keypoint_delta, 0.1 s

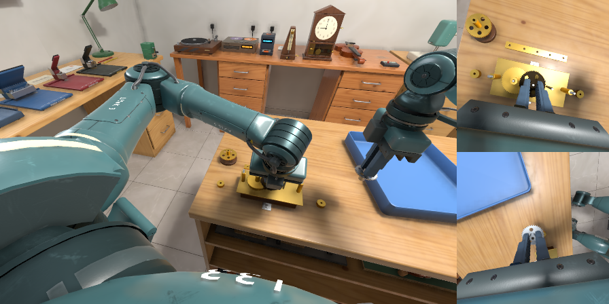R 318 306 288, 0 100 -1, -25 -1 -97, 12. L 114 376 314, 10 91 40, 97 0 -25, 12. Base. Head 38 42. Camera 443, 0 67 75, 100 0 0

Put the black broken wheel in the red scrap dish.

R500500500499500495501500505 L500490500495500501505500499 B500500500 E499500
